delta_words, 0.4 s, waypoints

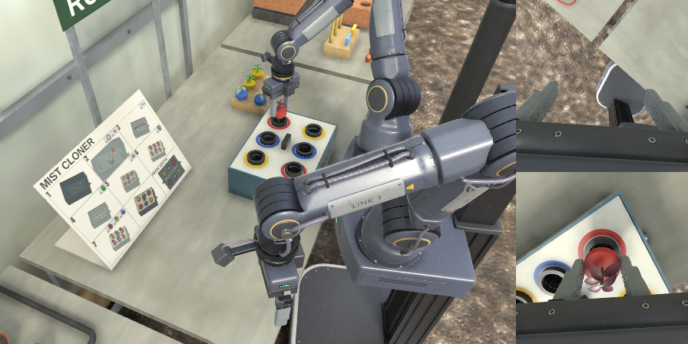R 90 864 1113, 0 100 -1, 77 1 64, 45. L 43 700 390, 0 100 0, -22 0 97, 110. Base. Camera 1025, 2 72 69, 100 -3 0

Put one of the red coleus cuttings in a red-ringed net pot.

R down 27 ccw 1 close 2 L right 0 tipaway 0 B501500500
